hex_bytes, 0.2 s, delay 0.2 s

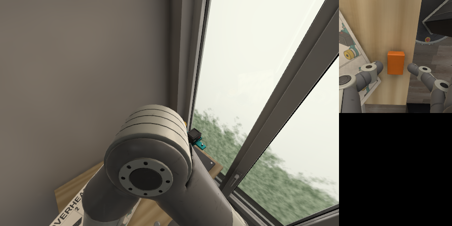R -192 788 29, 0 100 0, 66 0 -76, 49, tips 0 -38 176, 30 122 159, 0 35 178, -30 124 157. Base. Camera 831, 0 65 76, 100 0 0

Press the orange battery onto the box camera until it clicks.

802801808800800800ACB800800800800800800800800800800800800800800800
